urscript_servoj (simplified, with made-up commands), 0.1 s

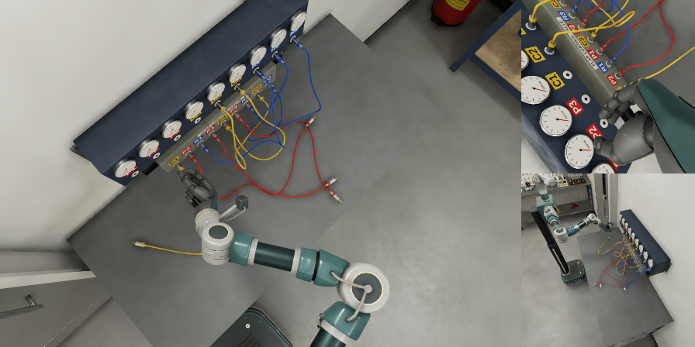R joints 103 81 -105 115 -139 56 39, 602 -397 417, 100 0 -1, -1 -38 -92, 24, tips 15 27 124, 23 66 126, 7 67 125, -10 40 66, -21 39 60. Torso joints 866. Base. Camera 321 -393 1322, 16 -15 -97, -69 -72 0
servoj([1.7930, 1.4221, -1.8274, 2.0139, -2.4199, 0.9787, 0.6846])
rq_move(191)
set_thumb([0.015, 0.027, 0.124])
set_index([0.023, 0.066, 0.126])
set_middle([0.007, 0.067, 0.125])
set_ring([-0.010, 0.040, 0.066])
set_little([-0.021, 0.039, 0.060])
set_torso([0.866])
set_base([0.000, 0.000, 0.0000])

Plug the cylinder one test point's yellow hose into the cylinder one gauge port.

servoj([1.7576, 1.3761, -1.8513, 2.0111, -2.4035, 0.9718, 0.5847])
set_thumb([0.015, 0.026, 0.125])
set_index([0.024, 0.065, 0.126])
set_ring([-0.010, 0.040, 0.065])
